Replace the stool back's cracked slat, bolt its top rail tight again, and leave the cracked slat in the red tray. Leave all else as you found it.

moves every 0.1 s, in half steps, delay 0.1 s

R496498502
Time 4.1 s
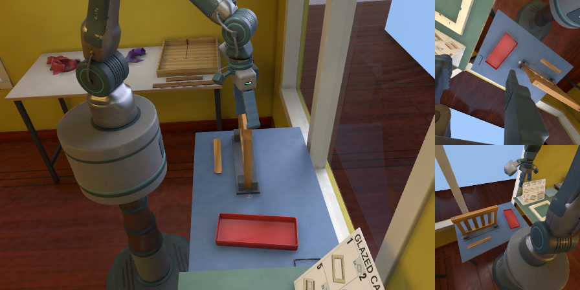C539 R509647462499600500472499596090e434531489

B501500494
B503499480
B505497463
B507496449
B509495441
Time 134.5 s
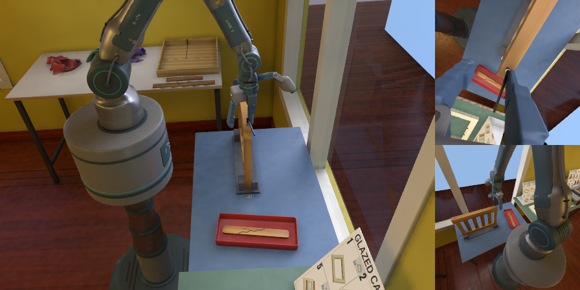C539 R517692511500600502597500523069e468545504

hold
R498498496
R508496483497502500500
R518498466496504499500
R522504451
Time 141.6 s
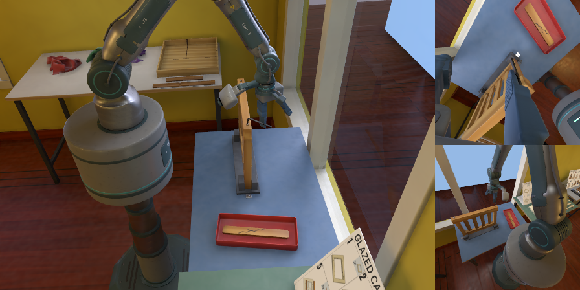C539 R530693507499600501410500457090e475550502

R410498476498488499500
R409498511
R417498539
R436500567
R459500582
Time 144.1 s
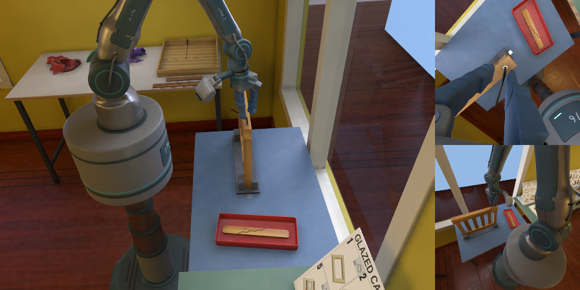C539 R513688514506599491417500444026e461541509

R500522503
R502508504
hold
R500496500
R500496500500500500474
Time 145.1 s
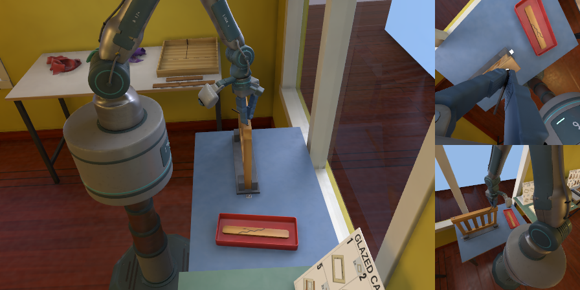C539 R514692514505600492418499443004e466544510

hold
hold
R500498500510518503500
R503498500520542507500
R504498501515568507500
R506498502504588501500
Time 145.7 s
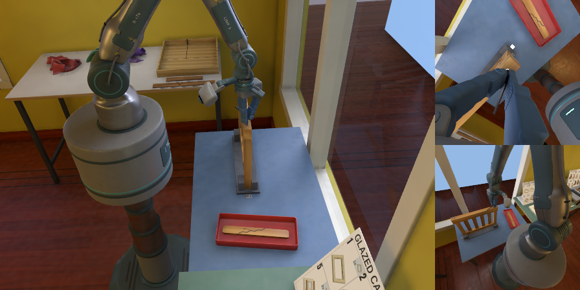C539 R515692515500600500408500461004e467544507

R507500500501596498500
R506498499501598498500
R507498498501598498500
R505498496501598498500
R505498494502596497500
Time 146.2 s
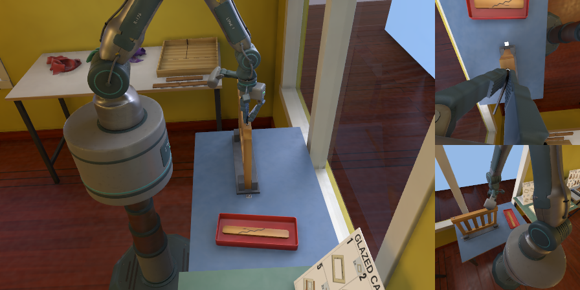C539 R517692515499600499413500549004e468545507

R505498494501596498500
R503498492501598498500
R502500491501598498500
R500500490501596498500
R500500490501596498500
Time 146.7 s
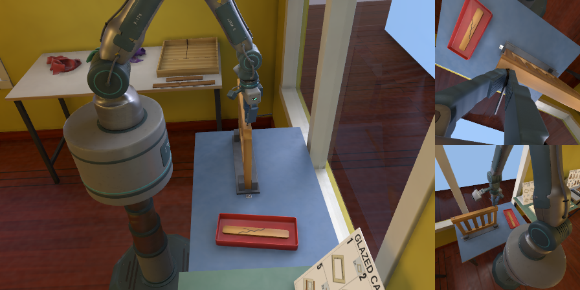C539 R518692514500600500486500599004e469546506

R497500490500598500500
R497500490500592500500
R498500493500558500500
R496500495501522498500
R497500498
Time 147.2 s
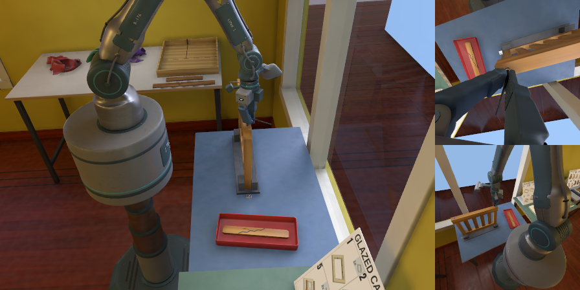C539 R518692512500600499553501585004e469546505

hold
R497500498502506501500
R496500495502520501500
R496500495502536501500
R495500494502544501500
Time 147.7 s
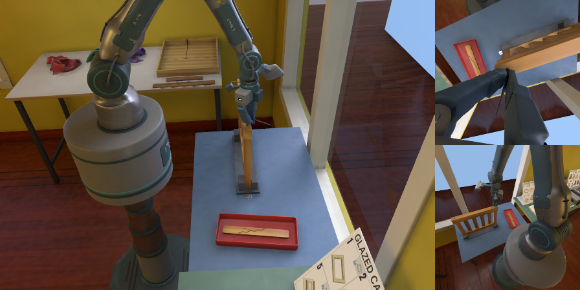C539 R518692512500600500561500579005e469545505

R495500494500542500500
R496500495500528500500
hold
hold
R496500495503516500500
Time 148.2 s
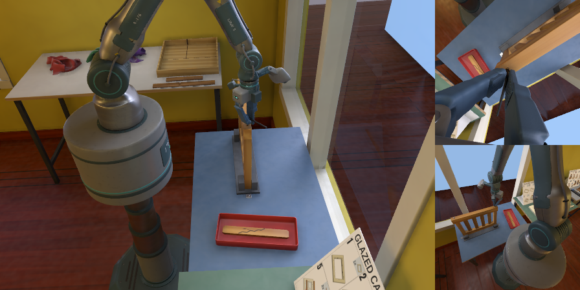C539 R518692512500600499577501564005e469545505

R496500495503526500500
hold
R496500495501510498500
hold
hold
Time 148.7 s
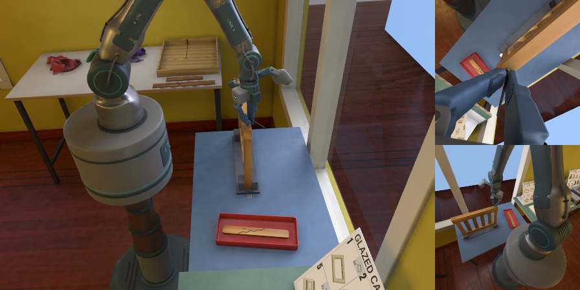C539 R518692512500600499583500556005e469545505

R496500495500486500500
R498498496500472500500
R498494499503480500500
R497486498
R498476496500496500500
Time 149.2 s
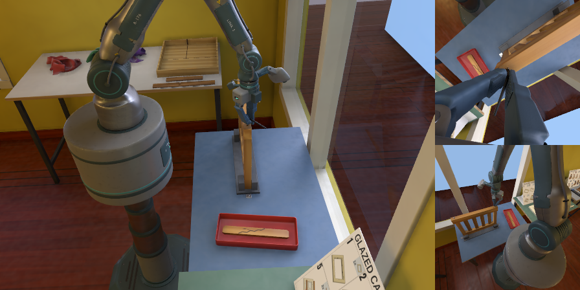C539 R518692512500600500575500566004e469545505

R499470492
R508478466497494500500
R519490436494488501500
R527510409493482502500
R530528395492478507500
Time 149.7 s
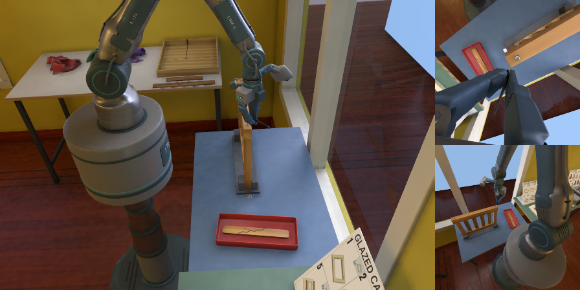C539 R521687502500600498570502571004e467543501

R529546394491474511500
R526560401490472513500
R524574410492470514500
R522580416495470514500
R521584420496470512500
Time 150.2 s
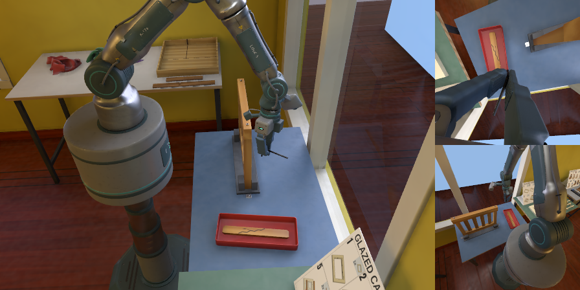C539 R529703476489599491549513586004e482557489

R520586422496470512500
R521586423496470512500
R522586421494470511500
R522588421495470509500
R523588424497468508500
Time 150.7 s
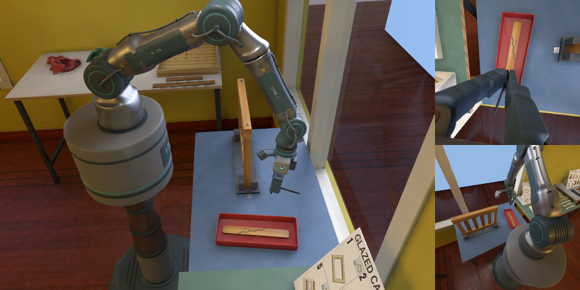C539 R536727454480597485522520596004e496581477

R523586424497468508500
R524586423495468506500
R524586423492468507500
R523586424494468505500
R523588427494470505500
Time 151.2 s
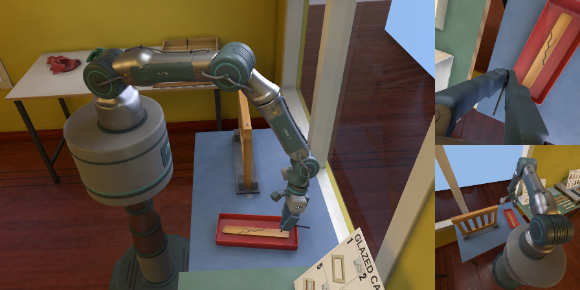C539 R543751433477594476492523597004e503610466

R521588433492472504500
R515586454493480502500
R508578476496488499500
R502562494
R499542502
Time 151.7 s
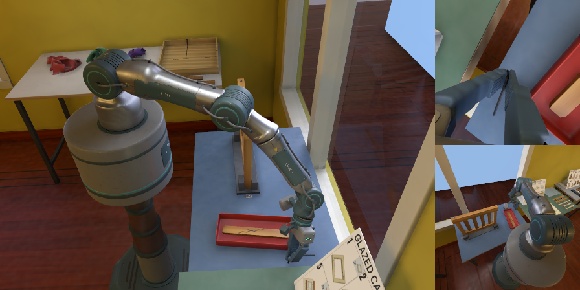C539 R547774419479593469474525593004e502640461

R500520503
hold
hold
R498498503
R498498503498500499524
hold
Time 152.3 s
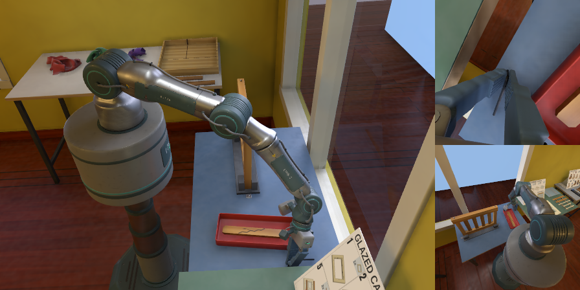C539 R547778419480593468474526593004e501647462

hold
hold
hold
hold
hold
R495496509
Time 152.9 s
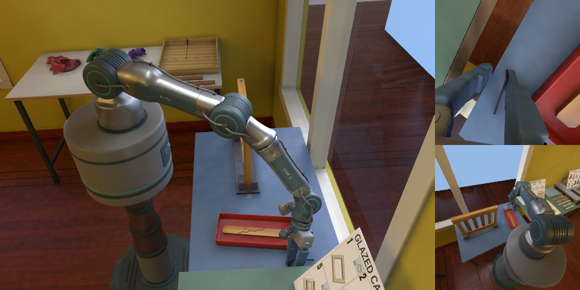C539 R547778419480593468474527593030e501647462

R493494515
R491492521
R492490524
R492494524
R493492520
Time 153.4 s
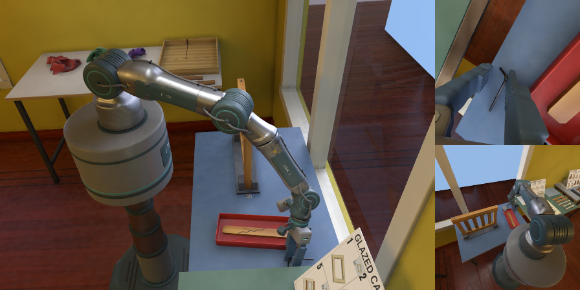C539 R546778423480593468474527593030e502643464

R498468516503500500500
R506442515506500499530
R533420513518502493500
R558408509527504488500
R569402495532504482500
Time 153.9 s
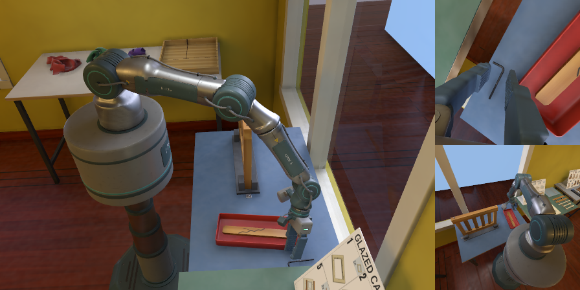C539 R549767428482595473475522594042e503631464

R565404484531506479500
R556416480527504478500
R542434484519502482500
R523462493511502489500
R508484499
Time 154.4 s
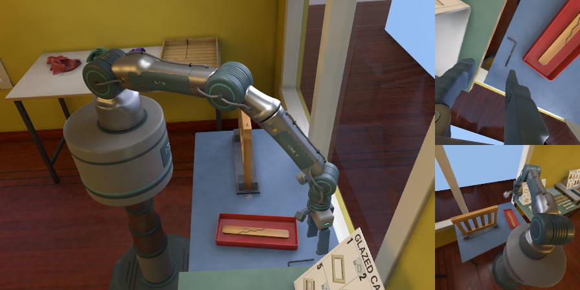C539 R565745424498600498480502598060e500618455

hold
hold
hold
hold
R495496504
R494494505
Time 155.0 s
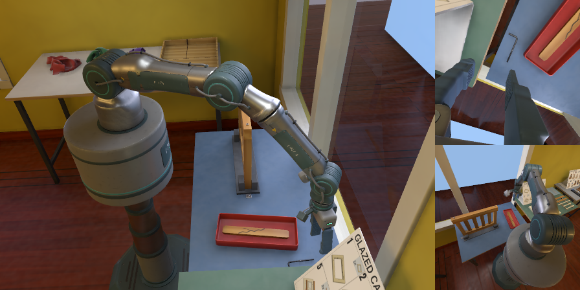C539 R566744424500600500481500598060e499617454

hold
hold
hold
hold
hold
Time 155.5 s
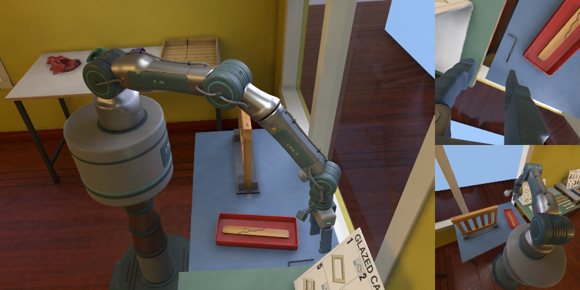C539 R566744424500600500481500598060e499616454

hold
hold
hold
hold
